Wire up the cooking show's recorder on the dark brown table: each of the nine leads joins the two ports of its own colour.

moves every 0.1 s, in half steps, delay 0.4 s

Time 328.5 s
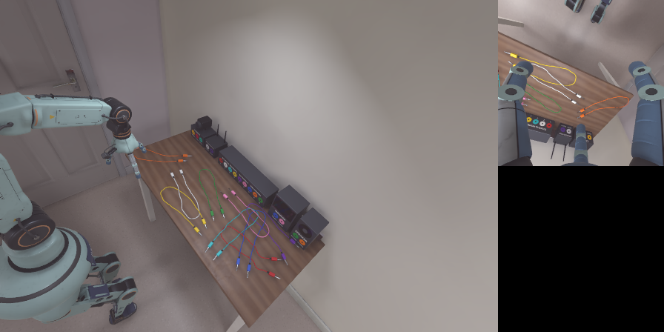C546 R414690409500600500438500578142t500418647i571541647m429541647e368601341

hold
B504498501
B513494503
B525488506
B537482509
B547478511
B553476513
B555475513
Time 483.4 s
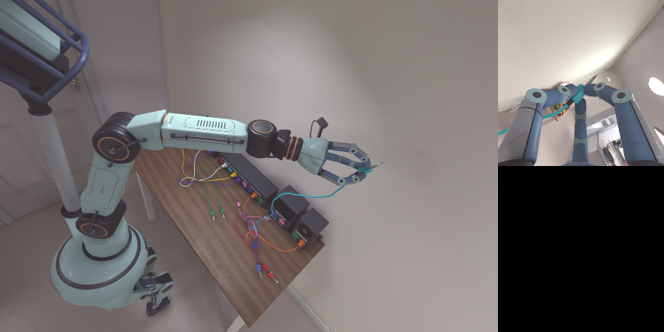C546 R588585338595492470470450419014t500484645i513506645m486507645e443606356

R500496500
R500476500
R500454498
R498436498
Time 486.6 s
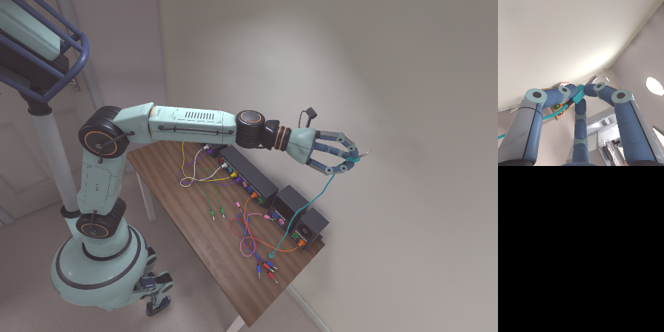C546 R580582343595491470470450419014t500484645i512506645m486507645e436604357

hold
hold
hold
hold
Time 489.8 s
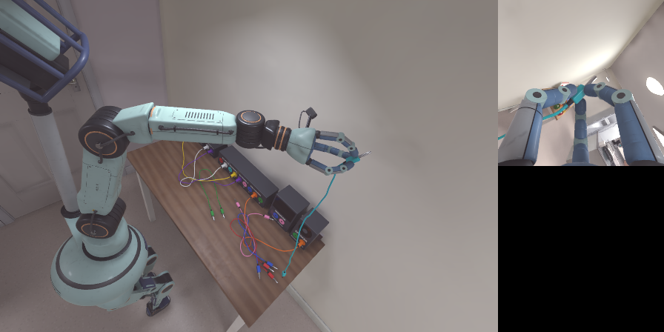C546 R580582343595491470470450419014t500484645i512506645m486507645e436604357

hold
hold
hold
hold
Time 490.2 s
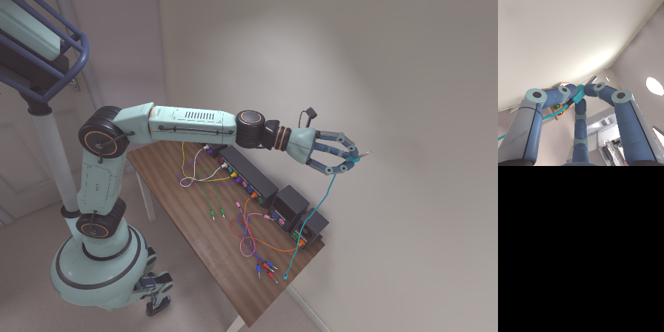C546 R580582343595491470470450419014t500484645i512506645m486507645e436604357

hold
hold
hold
hold
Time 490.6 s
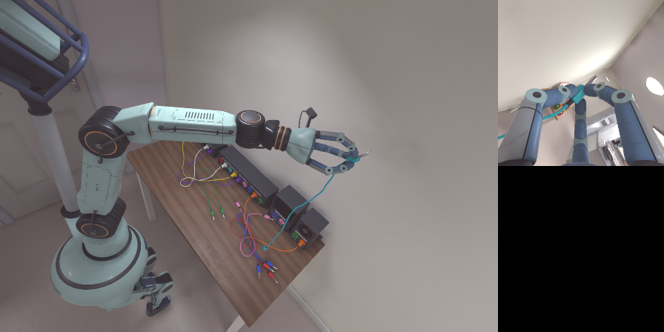C546 R580582343595491470470450419014t500484645i512506645m486507645e436604357

hold
hold
hold
hold
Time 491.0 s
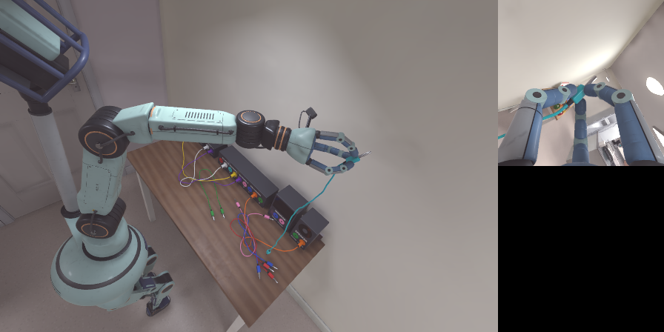C546 R580582343595491470470450419014t500484645i512506645m486507645e436604357

Ri495496496m507490495
hold
hold
hold
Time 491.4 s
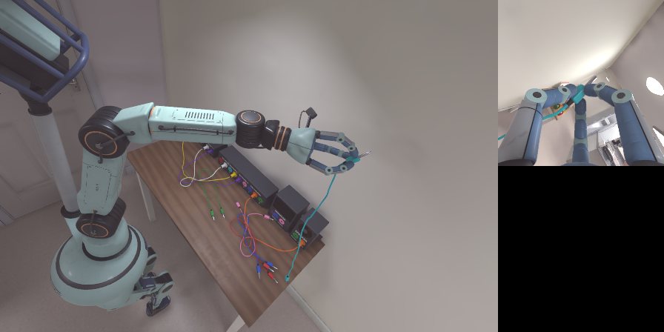C546 R580582343595491470470450419014t500484645i512506645m486507645e436604357

hold
hold
hold
hold
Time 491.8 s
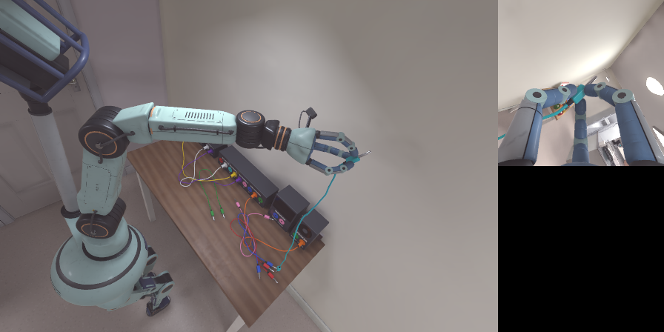C546 R580582343595491470470450419014t500484645i513507645m486507645e436604357

hold
hold
hold
hold
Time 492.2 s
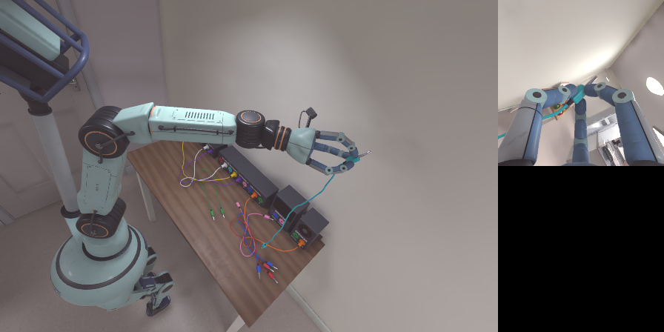C546 R580582343595491470470450419014t500484645i513507645m486507645e436604357

hold
hold
hold
hold
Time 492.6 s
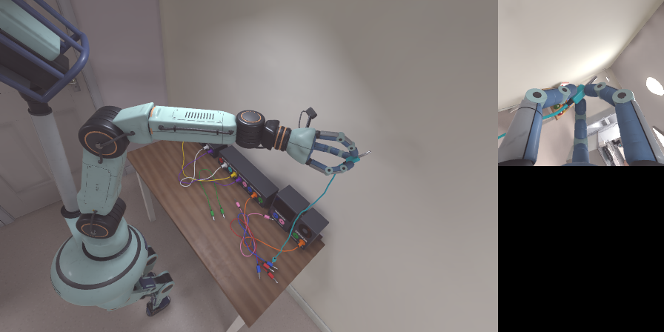C546 R580582343595491470470450419014t500484645i513507645m486507645e436604357

hold
hold
hold
hold
